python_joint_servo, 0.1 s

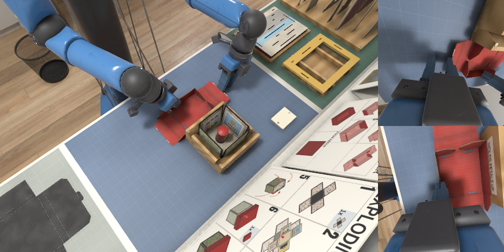R joints -13 -2 99 27 -90 -74, 413 -32 31, 0 47 -88, 100 -2 -1, 1. L joints -1 6 92 16 -97 2, 469 144 22, -1 -28 -96, -3 -96 28, 29. Torso joints 725. Base. Camera 759 -273 694, -34 29 -89, 67 75 -1
right.servo_j([-0.230, -0.040, 1.734, 0.477, -1.569, -1.285])
right.gripper.move(0.001)
left.servo_j([-0.023, 0.099, 1.600, 0.286, -1.699, 0.031])
left.gripper.move(0.029)
torso.move(0.725)
base.move(0.000, 0.000, 0.000)

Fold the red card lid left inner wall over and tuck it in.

right.servo_j([-0.236, -0.036, 1.715, 0.467, -1.542, -1.281])
right.gripper.move(0.000)
left.servo_j([0.054, 0.106, 1.557, 0.451, -1.694, -0.033])
left.gripper.move(0.030)
base.move(0.000, 0.000, 0.001)
